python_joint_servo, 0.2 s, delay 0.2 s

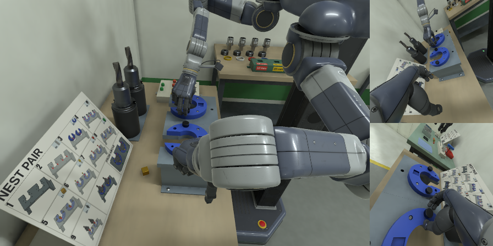R joints 19 93 -112 105 69 -34 28, 389 67 169, 2 -1 -100, 34 94 0, 34, tips 15 22 124, 23 71 125, 6 71 125, -10 41 65, -22 39 59. L joints 91 77 -64 76 109 -108 -79, 345 479 291, 0 0 -100, -34 94 0, 73, tips 14 -3 124, 24 -90 125, 6 -91 125, -10 -40 66, -21 -39 60. Torso joints 623. Base. Camera 379 738 656, 1 -77 -64, -100 -5 3
right.servo_j([0.329, 1.631, -1.952, 1.829, 1.198, -0.589, 0.485])
right.gripper.move(0.034)
right.move_thumb(0.015, 0.022, 0.124)
right.move_index(0.023, 0.071, 0.125)
right.move_middle(0.006, 0.071, 0.125)
right.move_ring(-0.010, 0.041, 0.065)
right.move_little(-0.022, 0.039, 0.059)
left.servo_j([1.597, 1.339, -1.119, 1.321, 1.899, -1.886, -1.382])
left.gripper.move(0.073)
left.move_thumb(0.014, -0.003, 0.124)
left.move_index(0.024, -0.090, 0.125)
left.move_middle(0.006, -0.091, 0.125)
left.move_ring(-0.010, -0.040, 0.066)
left.move_little(-0.021, -0.039, 0.060)
torso.move(0.623)
base.move(0.000, 0.000, 0.000)

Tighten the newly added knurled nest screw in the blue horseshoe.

right.servo_j([0.285, 1.645, -1.955, 1.746, 1.322, -0.559, 0.396])
right.move_ring(-0.010, 0.040, 0.066)
right.move_little(-0.021, 0.039, 0.059)
left.servo_j([1.596, 1.342, -1.117, 1.319, 1.902, -1.888, -1.382])
left.move_index(0.024, -0.091, 0.126)
left.move_ring(-0.010, -0.041, 0.066)
torso.move(0.622)
